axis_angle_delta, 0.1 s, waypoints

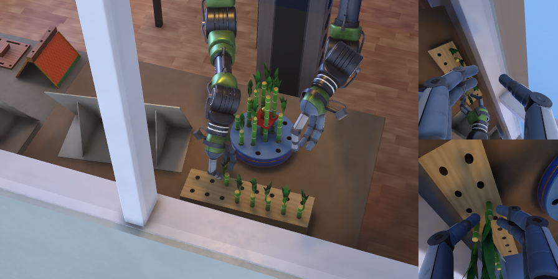R 654 31 133, 3 17 -98, -98 18 0, 25, tips 0 -22 145, 12 21 147, -12 20 147. L 684 257 388, 54 -7 -84, 78 -33 53, 34, tips 0 26 145, 12 -24 146, -12 -25 147. Base. Camera 1700 464 1602, -59 -27 -76, -39 92 -2

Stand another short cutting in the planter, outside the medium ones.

right position: 0.2 1.0 -1.4; rotation: -0.96 0.04 0.28 0.4; gripper: 2.0; thumb: 0.0 0.3 -0.1; index: 0.0 -0.3 -0.1; middle: 0.0 -0.3 -0.1
left position: 0.0 0.0 0.0; gripper: 3.4; thumb: 0.0 0.0 0.0; index: 0.0 0.0 0.0; middle: 0.0 0.0 0.0
base: 0.0 0.0 0.0
